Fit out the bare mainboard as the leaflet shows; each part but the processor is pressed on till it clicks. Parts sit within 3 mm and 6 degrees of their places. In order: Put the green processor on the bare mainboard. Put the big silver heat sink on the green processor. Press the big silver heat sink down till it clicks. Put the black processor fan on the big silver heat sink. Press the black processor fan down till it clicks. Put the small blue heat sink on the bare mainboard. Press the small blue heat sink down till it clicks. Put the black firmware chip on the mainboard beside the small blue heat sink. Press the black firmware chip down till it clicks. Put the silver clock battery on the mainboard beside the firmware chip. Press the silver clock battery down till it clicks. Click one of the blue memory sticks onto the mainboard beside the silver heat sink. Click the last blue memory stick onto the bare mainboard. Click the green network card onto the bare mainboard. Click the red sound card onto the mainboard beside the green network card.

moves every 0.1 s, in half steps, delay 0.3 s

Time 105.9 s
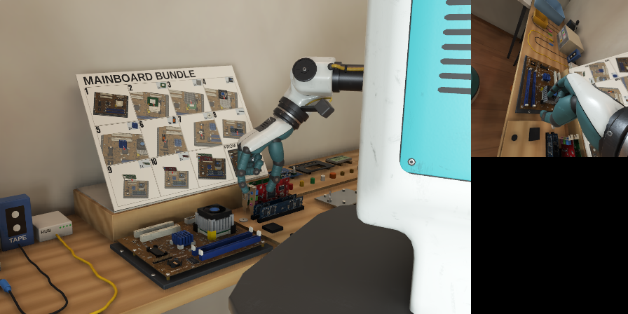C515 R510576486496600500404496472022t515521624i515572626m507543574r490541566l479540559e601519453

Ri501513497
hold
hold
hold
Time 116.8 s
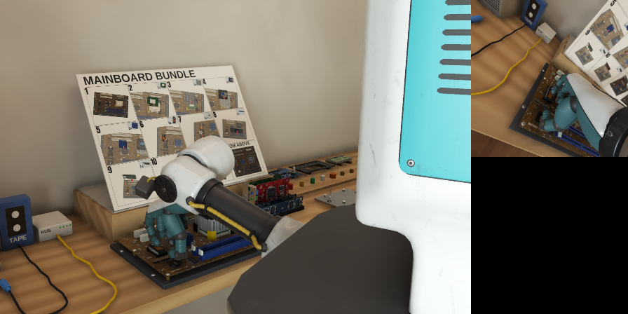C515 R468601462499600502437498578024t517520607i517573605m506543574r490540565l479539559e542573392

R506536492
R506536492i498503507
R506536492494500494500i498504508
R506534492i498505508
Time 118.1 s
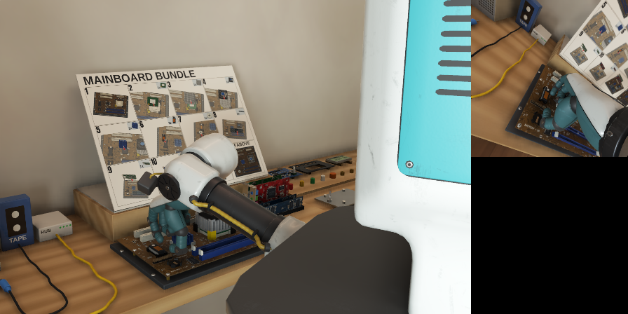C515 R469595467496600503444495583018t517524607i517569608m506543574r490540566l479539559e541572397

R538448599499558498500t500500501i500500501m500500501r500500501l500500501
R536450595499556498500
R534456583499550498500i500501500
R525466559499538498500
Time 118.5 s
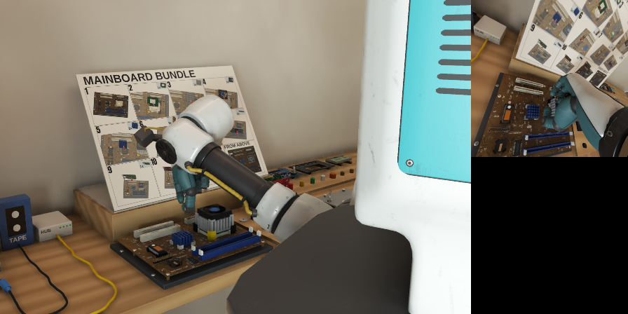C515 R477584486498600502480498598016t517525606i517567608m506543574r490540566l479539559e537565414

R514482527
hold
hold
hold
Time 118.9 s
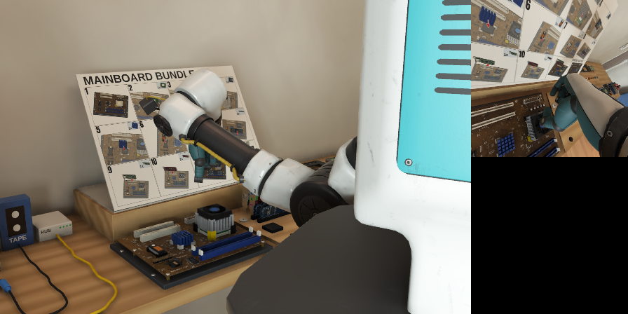C515 R482577501499600502510499600015t517525607i517568608m506543574r490540566l478539560e534559423

hold
hold
R499498496
hold
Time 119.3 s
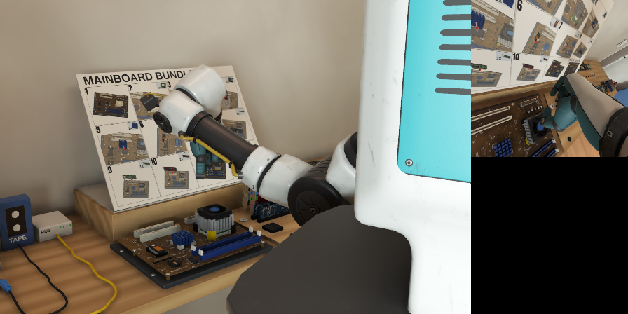C515 R483576502500600502511498599015t517525607i517568608m506543574r490540566l478539560e533559424

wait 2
R512506504504484488500
R523518511510466475500
R531524516513458470500
R533524516515456469500
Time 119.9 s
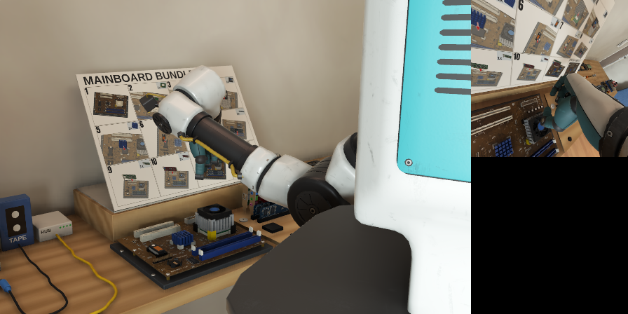C515 R483576502500600502511498599015t517525607i517568608m506543574r490540566l478539560e534559424

R533524516515456469500
R533526514514454467500
R533526514514454467500
R532528512514456467500
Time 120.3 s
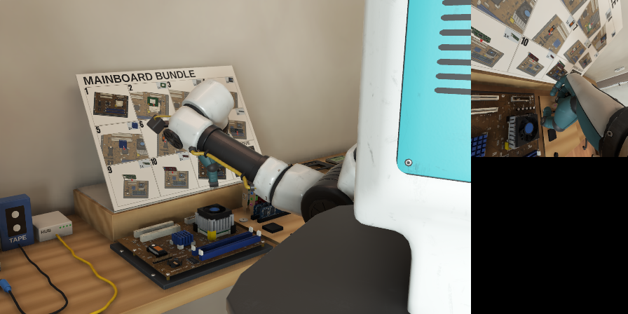C515 R490582506519597513480491598015t517525607i517568608m506543574r490540566l478539560e541563423

R532530512513456470500
R530532513513456470500
R529534511512456468500
R526538508513458470500
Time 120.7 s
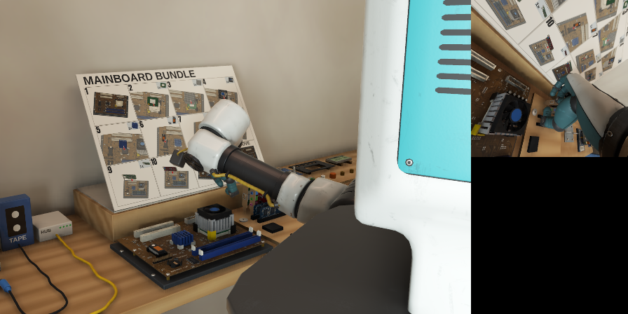C515 R497588510534589531448491585015t517525607i517568608m506543574r490540566l478539560e551566422

R517538505510470480500
R509536501505486490500
R502522499501496497500
hold
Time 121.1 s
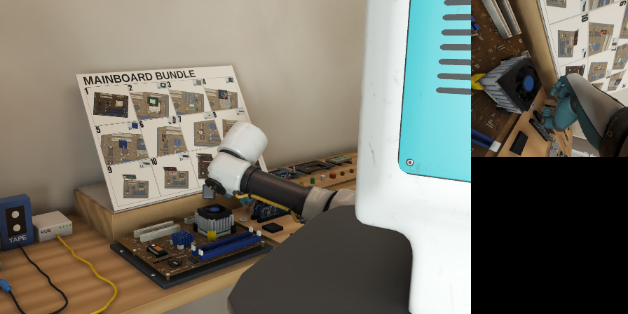C515 R502595513540578549424498565015t517525607i517568608m506543574r490540566l478539560e559567420

hold
hold
hold
hold
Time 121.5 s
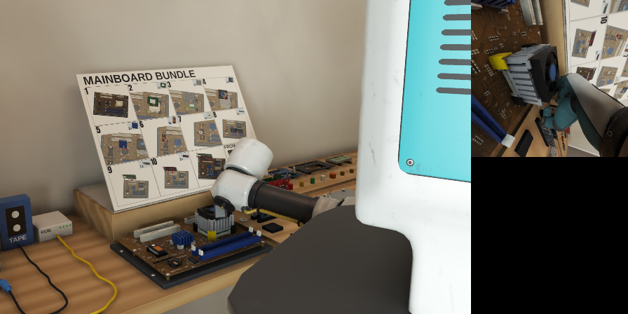C515 R503599513540576551422499562015t517525607i517568608m506543574r490540566l478539560e559568419

hold
R501494497
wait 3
R507506502
R514514503
R514520503502500499500
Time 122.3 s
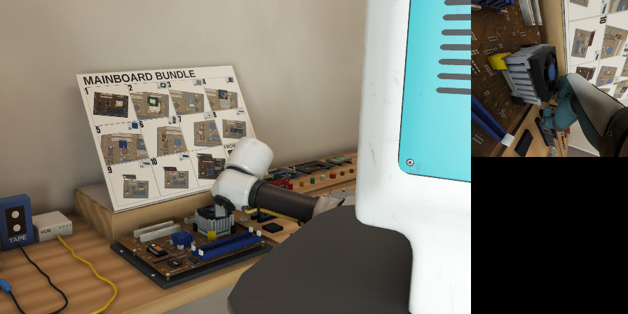C515 R503599513540576551422499563015t517525607i517568608m506543574r490540566l478539560e560568419

R510518503
R504516501
R501510497
R499504498
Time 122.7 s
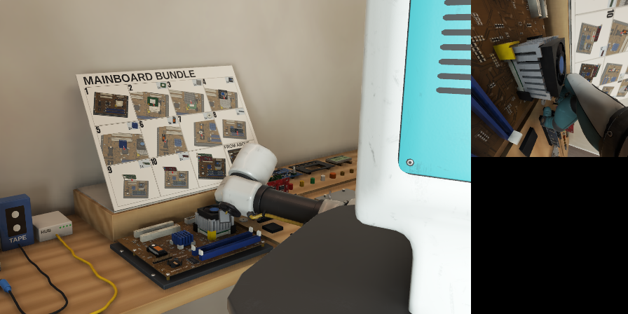C515 R505603514540576551422499563015t517525607i517568608m506543574r490540566l478539560e561568419

R499500498
Rt501500500
hold
hold
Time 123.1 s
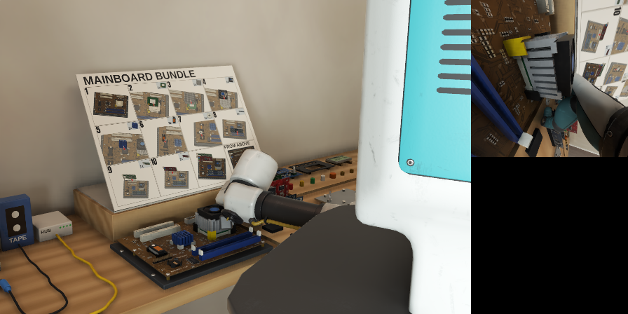C515 R506605514540576551422499563015t516525607i517568608m506543574r490540566l478539560e561568419

Rt502503500i500498500
Rt501505500i500495500
hold
Ri500495500
Ri501495500
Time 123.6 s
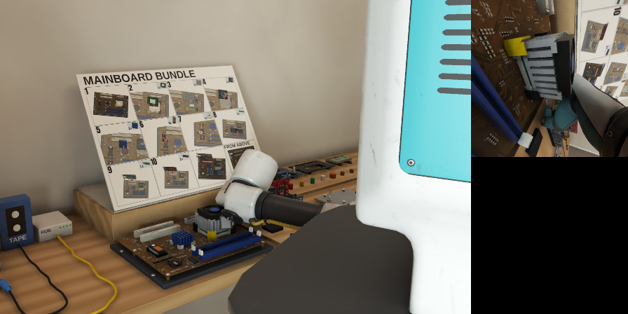C515 R506605515540576551422499563014t516527606i517567608m506543574r490540566l478539560e561568419

Rt501502500i501495500
Rt501497500i501494500
Rt500496500
Ri501494499
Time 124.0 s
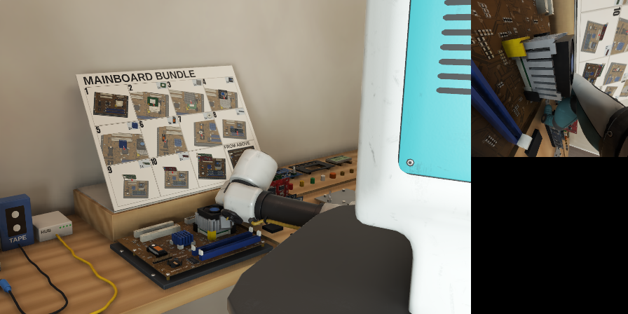C515 R505605515540576552422499562007t517531607i518563608m506543574r490540566l478539560e561568419

Ri501494499
Ri501494499
Ri500494500
Ri500495500
Ri501495500
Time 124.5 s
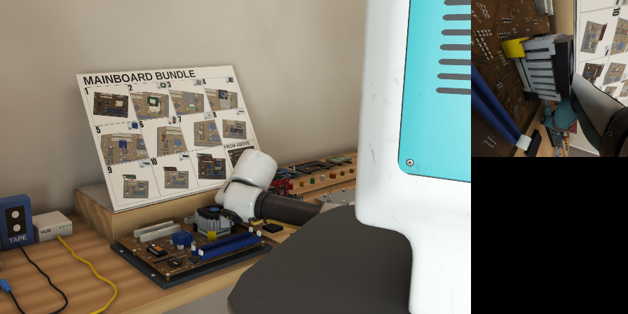C515 R505605515540576552422499562009t517527606i518559608m506543574r490540566l478539560e561568419

Rt500502500i500498499
Rt501504499i501496498m500500498r500500498l501500498
Rm500500497r500500497
Rl501500497
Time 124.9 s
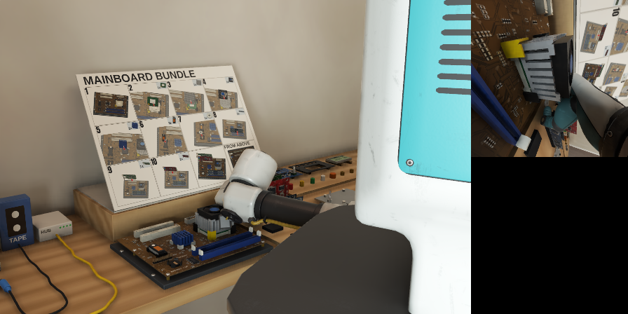C515 R505604515540576552422498562008t517526607i519556609m506543574r490540566l478539560e561568419

Rt500503498i501495497m500500497r500500497
R504502494500504500500m500500497r500500497l500500498
R507500491498512501500
R510500486498524501500m500500497r499501498l500500498
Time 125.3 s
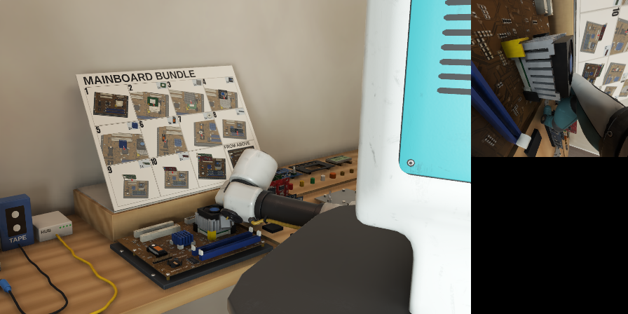C515 R505604515540576552422499562007t518528607i519557609m506543572r491540563l479539557e561568419

R515500482496534501500
R517500477496542501500
R518500474497546503500m500501499r500501498l500501499
R517500475499544503500
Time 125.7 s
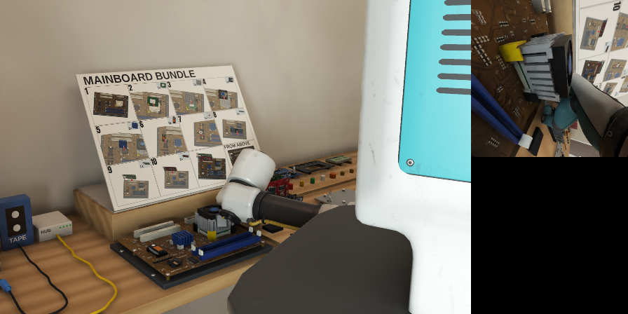C515 R507604513545576546429498571007t518529607i518558609m506544568r490541561l479539555e558568418

R514500480498538501500
R512500485498528501500
R509500488498520501500
R507500491498512501500
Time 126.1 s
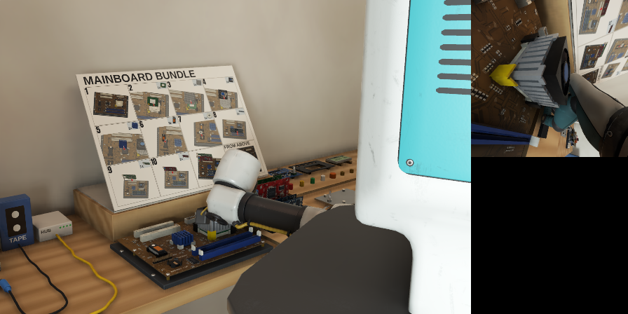C515 R510605508554578531453498588007t517529607i518558609m506544567r490542559l478540554e552568417

hold
hold
hold
hold
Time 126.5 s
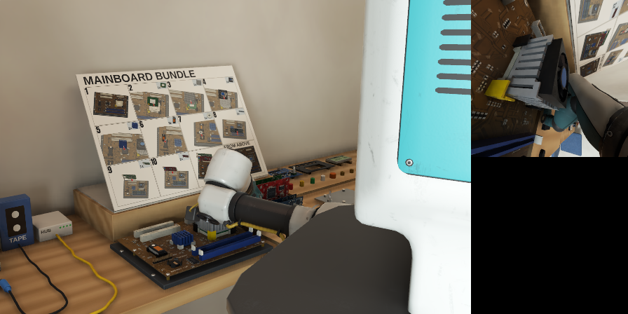C515 R511605507557579523464499593007t518529607i518558609m506544567r490542559l478540554e550568417

hold
hold
R501490497
R501476497i501493497m500500499l500500499
R502456493502498499500i501494497
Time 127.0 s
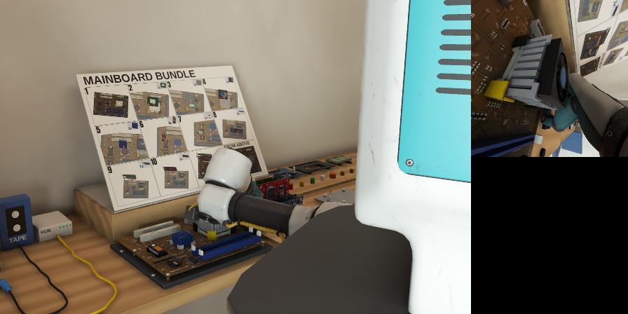C515 R512605507557579523464499593007t518529607i518558609m506544567r490542559l478540554e550568417

R504442482502494499500t500501499i501495498
R505418462500488500500m500500501r500500501l501500501
R506398447500484500500
R506396440500482500500i500494497m500499502
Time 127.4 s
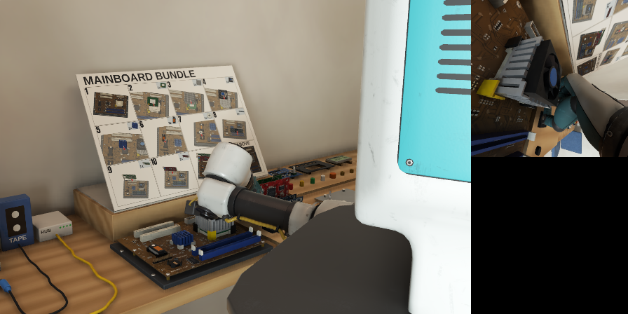C515 R512599506557579523463499593007t518529607i518558609m506544566r490542559l478540553e552568417

R508410444500484500500
R504444464500490500500t499502498
Ri501494497
Rt499503498m500501499
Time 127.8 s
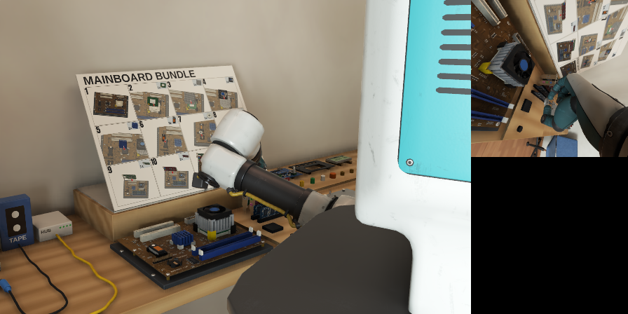C515 R513581496553579530453498588007t518529607i518557609m506544567r490542560l479540554e557570414

Rt499501498i501495497
R499496498
Rm500500501 B502504504
Rr500500501 B506515515
